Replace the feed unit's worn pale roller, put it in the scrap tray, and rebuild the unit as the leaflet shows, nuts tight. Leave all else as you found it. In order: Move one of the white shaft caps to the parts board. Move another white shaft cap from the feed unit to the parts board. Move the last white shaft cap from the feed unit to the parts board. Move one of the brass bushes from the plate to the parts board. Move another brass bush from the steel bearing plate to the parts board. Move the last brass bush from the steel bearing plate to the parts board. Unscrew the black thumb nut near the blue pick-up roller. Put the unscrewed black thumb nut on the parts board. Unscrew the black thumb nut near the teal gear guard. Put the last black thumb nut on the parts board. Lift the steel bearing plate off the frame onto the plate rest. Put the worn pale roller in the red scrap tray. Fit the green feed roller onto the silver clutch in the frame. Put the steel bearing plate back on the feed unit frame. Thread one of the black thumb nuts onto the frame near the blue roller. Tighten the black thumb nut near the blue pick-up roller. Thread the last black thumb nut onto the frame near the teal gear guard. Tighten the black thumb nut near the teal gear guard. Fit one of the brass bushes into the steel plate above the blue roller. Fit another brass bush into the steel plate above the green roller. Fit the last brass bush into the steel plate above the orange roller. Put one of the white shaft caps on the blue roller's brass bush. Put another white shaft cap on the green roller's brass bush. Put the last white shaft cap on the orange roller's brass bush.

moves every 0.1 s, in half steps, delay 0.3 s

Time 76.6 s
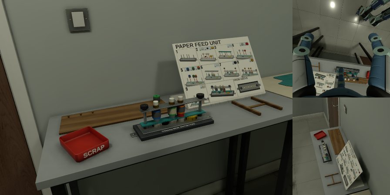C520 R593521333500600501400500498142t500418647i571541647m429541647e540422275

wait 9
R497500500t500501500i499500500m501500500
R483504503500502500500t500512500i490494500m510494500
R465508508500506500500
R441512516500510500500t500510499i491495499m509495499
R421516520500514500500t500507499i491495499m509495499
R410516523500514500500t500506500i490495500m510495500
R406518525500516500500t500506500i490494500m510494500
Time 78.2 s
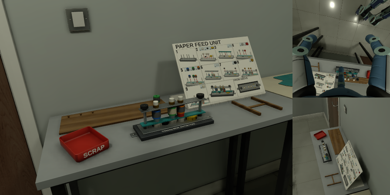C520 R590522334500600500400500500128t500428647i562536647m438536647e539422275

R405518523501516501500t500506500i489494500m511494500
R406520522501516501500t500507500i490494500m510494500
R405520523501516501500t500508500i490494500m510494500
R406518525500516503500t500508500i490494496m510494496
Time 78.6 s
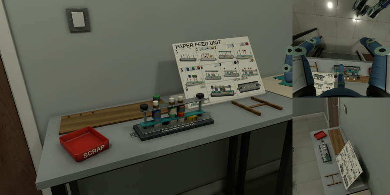C520 R571526339500600500401500511106t500436647i552530647m448530647e532420274

R406518525500514503500t500509500i490494492m510494492
R406520525500514500500t500509500i488493487m512493487
R405520523500516500500t500510498i489494490m511494490
R405520523501516501500t500512493i490494494m510494494
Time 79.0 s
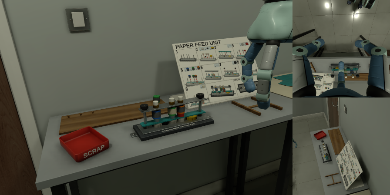C520 R550530343500600500403500523081t500445646i539523646m461523646e527420274

R406520525500516503500t500512490i492495498m508495498
R407518523500516503500t500512489i495497499m505497499
R410518523501514501500t500510492
R419518520501514501500t500508496
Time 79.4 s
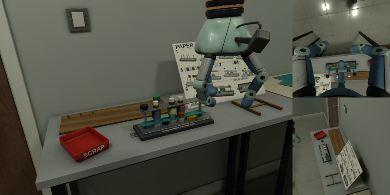C520 R529534348501600500406501535051t500458644i526515634m474515634e523421277

R436514517500512503500t500506499
R458508513500506503500t500500502i499499500m501499500
R480504506t500501500i489494494m511494494
R496500502501502501500t500502499i499500500m501500500
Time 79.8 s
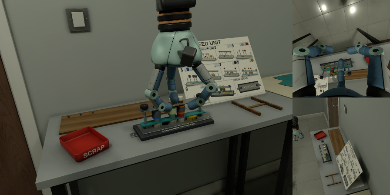C520 R508539352501600500411501546034t500473633i521512633m479512633e517425284

Ri502501501m498501501
hold
R500500500t500501500
B503498502
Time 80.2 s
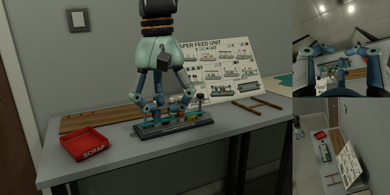C520 R504539353500600500412500548024t500474633i515509630m485509630e516425285

B508493505
B514488509
B520484513
B526480516
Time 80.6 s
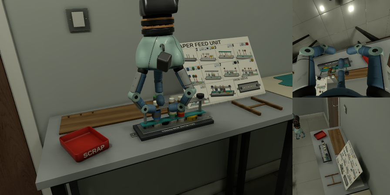C520 R504539353500600500412500548031t500476633i520511633m480511633e516425285

B531476519
B535473521
B538470523
B541468526
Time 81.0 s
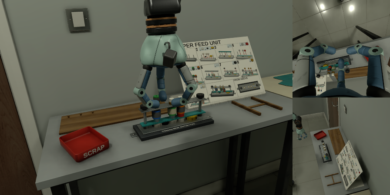C520 R506539361500600500411500545031t500476633i520512633m480512633e521425293

B544466528
B546465528
B546464529
B546464529
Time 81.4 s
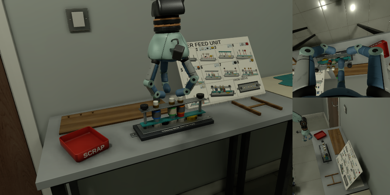C520 R511539377500600500408500539031t500476633i520512633m480512633e530425310

B546465528
B544466527
B542467526
B538470524
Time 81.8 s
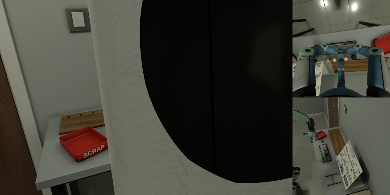C520 R514539396500600500405500530031t500476633i520512633m480512633e540425331

B534473522
B530476519
B526480516
B521483513
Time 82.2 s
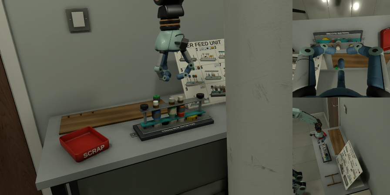C520 R516539415500600500403500523031t500476633i520512633m480512633e547425352

R499500499 B515488510
B510492506
hold
hold
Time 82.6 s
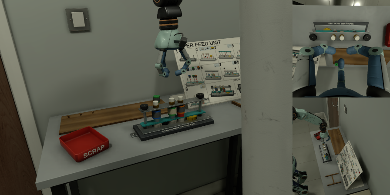C520 R516539426500600500402500518031t500476633i520512633m480512633e550425365

hold
hold
hold
hold
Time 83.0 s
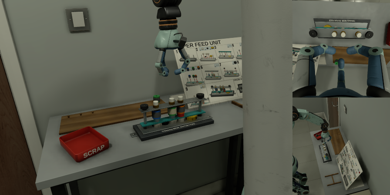C520 R516539428500600500401500517031t500476633i520512633m480512633e551425368

hold
hold
R488510492500498500500
R474522481500494500500
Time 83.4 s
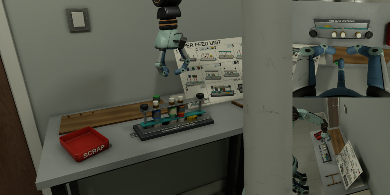C520 R516539428500600500401500517031t500476633i520512633m480512633e551425368

R458534466500490500500
R448544460500488500500
R450548462500488500500
R461548469500488500500
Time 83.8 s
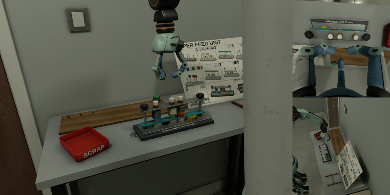C520 R513543425500600500401500514031t500476633i520511633m480512633e550425368

R477550481499492501500
R491548492499494501500
R499542499
R500534500
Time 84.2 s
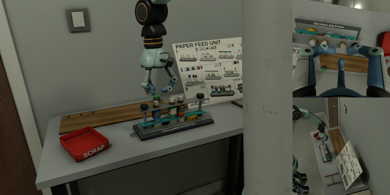C520 R503553417501600500400501505031t500476633i520511633m480512633e543428370

R500520500
hold
hold
hold
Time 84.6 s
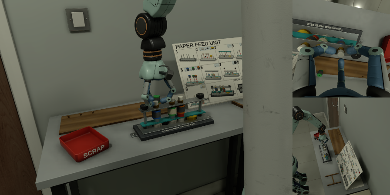C520 R503562417500600499400500503031t500476633i520511633m480512633e539432375

R503500500t500506500i496498500m504498500
hold
Ri496498500m504498500
Rt500504500i496497500m504497500
Rt500503500i496497500m504497500
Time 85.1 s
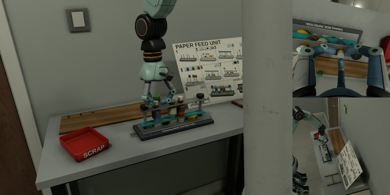C520 R503562417500600500400500503029t500478633i520511633m480511633e539433375

Rt500503500i496497500m504497500
Rt500504500i495498500m505498500
Rt500499500i495498500m500500499
Rt500507494i489494491m511494491
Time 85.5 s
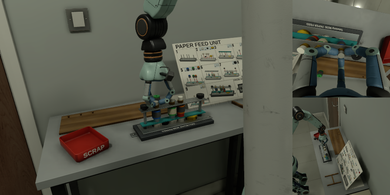C520 R503562417500600500400500503017t500484633i515508633m485508633e539433375

Rt500515488i480489481m521488481
R501496501i480489480m522488481
R501490501i481489482m521488482
R500488500t500516489i478488479m523487479
R500490500t500515489i480488480m522488480
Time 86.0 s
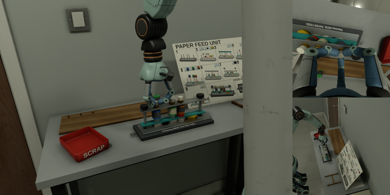C520 R503562417500600500400500503011t500486631i511506632m487507632e539433375

R500490500t500514490i481489482m521489482
R500488500
R499476501
R494466503
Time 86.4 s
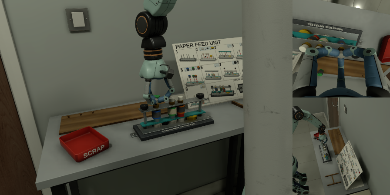C520 R503560417500600500400500503011t500487631i511507632m487507632e540432374

R479468514
R461480524
R446502535
R435520541
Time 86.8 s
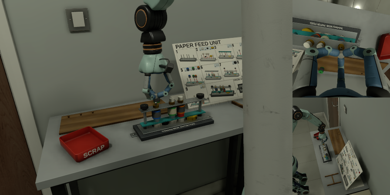C520 R502555417500600500400500503011t500487631i511507632m487507632e541430372

R427530547
R421534550t500515489i479487479m524487479
R420536551t500517486i477486475m526486475
R421536550t500519485i475485472m528485472
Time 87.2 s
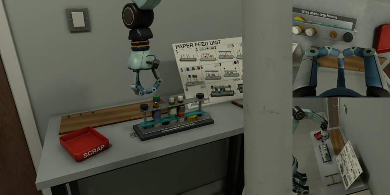C520 R491554424500600499400500503011t500487631i511507632m487507632e535435376

R427540547
R436546539
R454558529
R474564517
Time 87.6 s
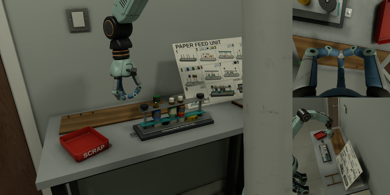C520 R474562434501600499400501503011t500487631i511507632m487507632e524449385

R490552507
R497538503
R500532500t500518486i477485474m527486474
R500530500t500514490i480487480m523488480
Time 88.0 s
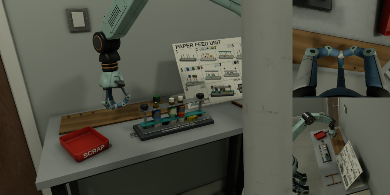C520 R463574440501600499400501503011t500487631i511507632m487507632e515464390

R500528500503500500500t500513491i482488482m522489482
R500524500
R501514499
hold
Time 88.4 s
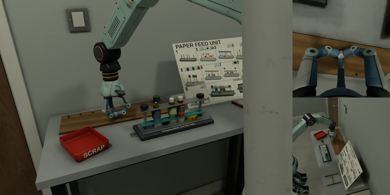C520 R463581441500600499400500503011t500487631i511507632m487507632e514469392

Rt500515489i479487479m524488479
R500504500t500517487i477485475m526487475
R500500500500500500500t500519485i475484472m528486472
hold
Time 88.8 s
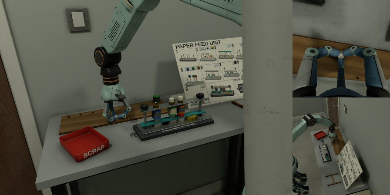C520 R463584441500600501400500503011t500487631i511506632m487507632e513470392

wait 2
R500502500500498500500t500517488i478486477m525487477
R500502500500496500500t500507496i489493492m512494492
R500502500497496500500t500499500i500500501m500500501
R500502500497496500500t500497500i502501500m498501500
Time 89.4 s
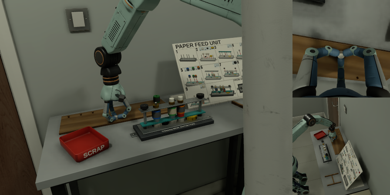C520 R463584441500600501400500503011t500487631i511507632m487507632e513470392

R500502500500494500500t500495500i504503500m496502500
Rt500491500i509505499m493505499
R500498500500494500500i509505500m493505500
R500492500500494500500i506503500m496503500
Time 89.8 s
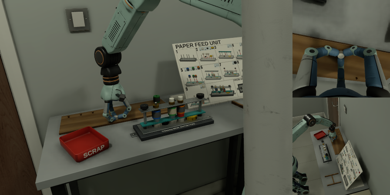C520 R463584441500600500400500500014t500485632i512507633m486507633e513470392

R500478500t500499501
R501462499
R507440498500506500500
R520428494500512500500
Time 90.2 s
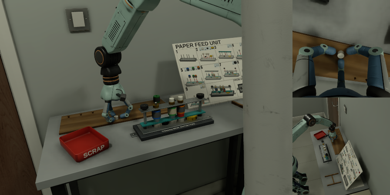C520 R463584441500600500400500496031t500476632i520512632m479512632e513470392

R541432486500516500500
R560444477500516500500
R575456472499516499500
R585464467499516499500
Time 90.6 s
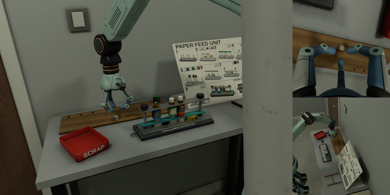C520 R465572440500600500400500500032t500476633i521512632m479512632e517461389

R589466466499516499500
R591464467499518499500
R591466467499518499500
R589466466499516499500
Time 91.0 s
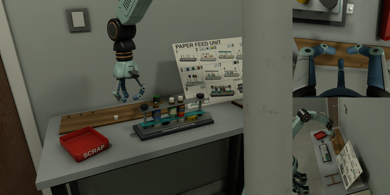C520 R481562435499600501401499512032t500476633i521512632m479512632e528446384

R584468469499516499500
R577474470499514499500
R564492475499514499500
R553510481499516499500
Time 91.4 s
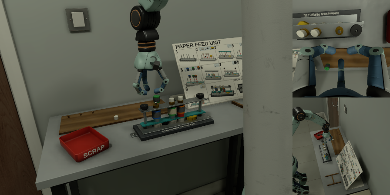C520 R500554428499600501403499525032t500476633i521512632m479512632e540433376

R532532489499512499500
R513544495499506499500
R501544499
R500536500501502499500
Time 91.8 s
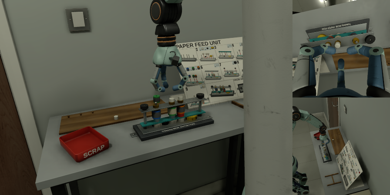C520 R515552422499600500407499536032t500476633i521512632m479512632e548427371

R500520500
hold
hold
hold
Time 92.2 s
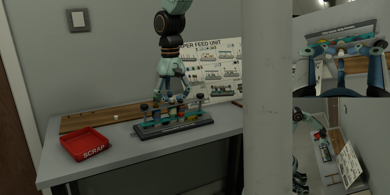C520 R517561422500600500408500539032t500476633i521512632m479512632e546431376

Rt500506500i496498501m504498501
R499500501
Ri496498500m504498500
Rt500504500i495497500m505497500
Rt500503500i495497500m505497500
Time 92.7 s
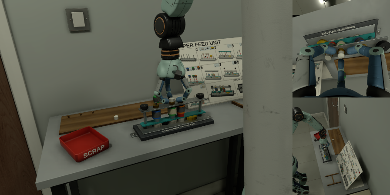C520 R517562422500600500408500539030t500478633i520512632m480511632e545431376

Rt500503500m505498500
Rt500499500i495497500m505497500
Ri495497499m501500499
R500500500t500501499i499499499m502499498
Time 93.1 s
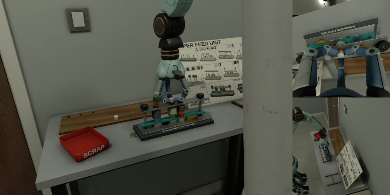C520 R517562422500600500408500539017t500484633i515509633m485508633e545431376

Rt500510494i489493490m513493490
Rt500517489i481489482m521488482
Rt500516489i480489481m522488481
Ri480489482
hold
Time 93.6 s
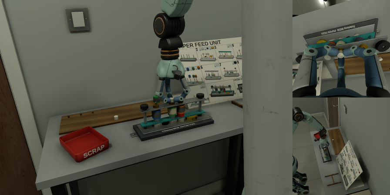C520 R517562422500600500408500539013t500485632i511506633m487507633e545431376

R500496500m521487481
R500492500
R500490500t500516488i479488480m522487479
R501490499t500518486i476487477m524485476
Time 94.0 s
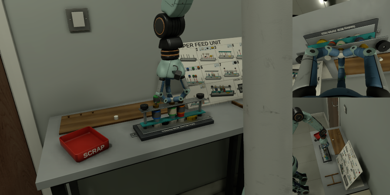C520 R517562422500600500408500539011t500486632i511506632m488507632e545431376

R500490500t500515489i480489482m521487481
R500490500
R499482501
R499470501
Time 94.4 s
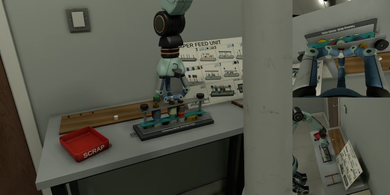C520 R517560422500600500408500539011t500486632i511506632m488508632e546430375

R489466512
R474476528
R461496543
R450520551
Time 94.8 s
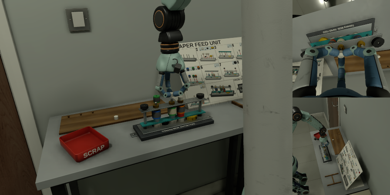C520 R517556422500600500408500539011t500486632i511506632m488507633e547429373

R441534560
R437538565t500516488i478489481m522487479
R437540565t500518486i476488477m524485475
R439544563t500519484i474487474m526484472
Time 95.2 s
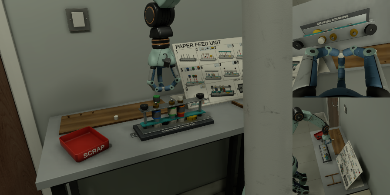C520 R508555430500600500408500539011t500486632i511506632m488507633e543433377

R448552553t500520483i473486472m527484470
R462566538
R478566523
R490554510
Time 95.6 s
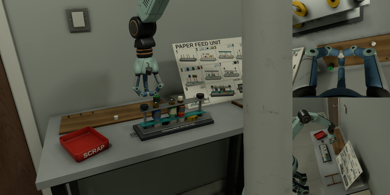C520 R495563444501600500408501539011t500486632i511506632m488508632e533447389

R497538503
R500532500t500519485i474487475m526484473
R501530501t500515488i477489481m522486478
R501528499t500514489i479491483m521487480
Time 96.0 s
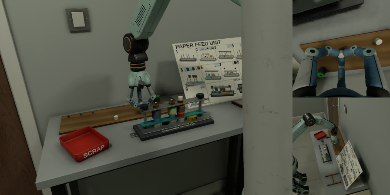C520 R489576450501600500408501539011t500486632i511506632m488508632e528459396

R500520500
hold
hold
hold
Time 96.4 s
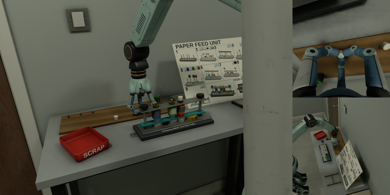C520 R489583450500600500408500539011t500486632i511506632m488508632e526462397

R500500500500498500500t500511492i483493488m517490486
R500500500500496500500t500504498i494497497m506496496
R500500500500494500500t500499500i501500500m499500500
R500500500500494500500t500497500i503501500m497502500
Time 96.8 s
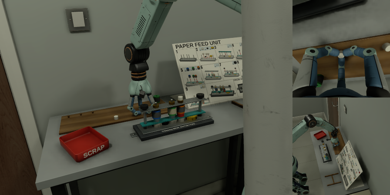C520 R489584450500600500408500539011t500486632i511506632m488508633e526463398

R500498500500494500500t500495500i504502500m496502500
Rt500490500i509505499m492504499
R500498500500496500500t500493500i507504500m493503500
R500494500500494500500m496502500
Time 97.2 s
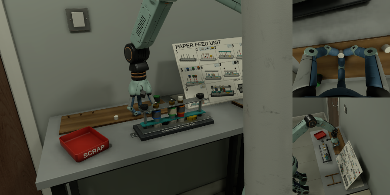C520 R489584450500600500406500535016t500484632i513507633m486509633e526463398

R500480500
R501462499
R508440494500494500500
R517428488500486500500
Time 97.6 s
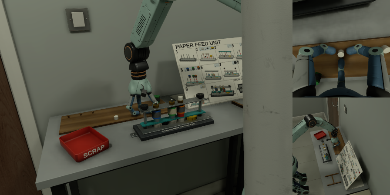C520 R489583450500600500405500532031t500476632i520511632m480512633e526462397

R534430475499484499500
R551440463499484499500
R562450454499482499500
R569456449497482500500
